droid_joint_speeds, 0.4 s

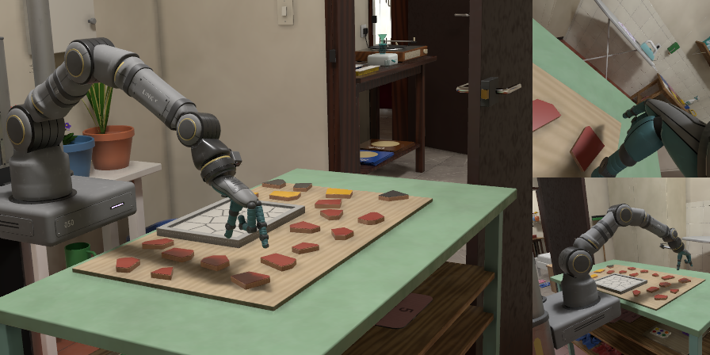R joints 8 48 0 71 -13 25 17, 668 -98 96, 1 -3 -100, 96 -28 2, 61, tips 13 -11 103, 13 89 104, 5 37 62. Torso joints 526. Base. Camera 1463 -1305 552, -51 83 -23, 85 52 -4

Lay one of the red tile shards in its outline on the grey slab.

[0.01, 0.01, 0.01, -0.01, -0.01, 0.01, 0.01, 0.25, 0.000, 0.000, 0.000, 0.000, 0.000, 0.000, 0.000, 0.000, 0.000, 0.000, 0.000, 0.000, 0.000]
